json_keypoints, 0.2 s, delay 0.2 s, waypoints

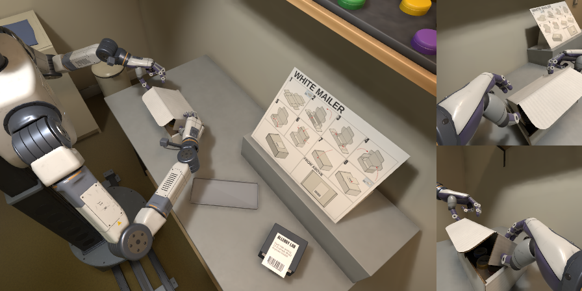R 494 -114 118, 10 80 -59, 78 30 55, 37, tips 14 22 124, 23 73 125, 7 74 126, -10 40 63, -22 40 57. L 487 101 166, 14 -48 -87, -90 29 -31, 56, tips 15 -11 124, 24 -82 125, 6 -83 125, -10 -40 66, -21 -39 59. Base. Camera 192 -782 997, 33 46 -82, 82 -57 0
{"right": {"points": [481.5, -210.5, 188.4, 471.6, -123.1, 102.0, 516.2, -105.9, 133.1], "thumb": [14.2, 21.6, 123.7], "index": [23.2, 73.1, 125.3], "middle": [6.9, 74.2, 125.6], "ring": [-9.9, 40.4, 63.0], "little": [-21.8, 39.7, 56.9]}, "left": {"points": [470.2, 158.2, 270.5, 452.6, 112.4, 154.6, 521.7, 89.9, 178.1], "thumb": [15.2, -11.1, 123.9], "index": [23.9, -82.1, 125.2], "middle": [6.0, -82.9, 125.3], "ring": [-9.7, -40.0, 66.5], "little": [-21.5, -39.2, 59.4]}, "base": [0.0, 0.0, 0.000]}

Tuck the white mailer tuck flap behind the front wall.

{"right": {"points": [479.9, -209.4, 187.7, 471.1, -121.8, 101.5, 515.4, -105.2, 132.1], "thumb": [15.1, 21.7, 123.8], "index": [23.5, 72.1, 125.1], "middle": [6.7, 72.6, 125.4], "ring": [-9.9, 40.5, 64.3], "little": [-20.6, 39.7, 58.0]}, "left": {"points": [455.9, 124.0, 302.4, 435.9, 105.2, 179.4, 510.5, 92.2, 193.3], "thumb": [15.1, -10.8, 124.0], "index": [23.8, -82.2, 125.9], "middle": [6.0, -82.8, 124.9], "little": [-20.9, -39.3, 59.0]}, "base": [-0.2, 0.1, 0.000]}
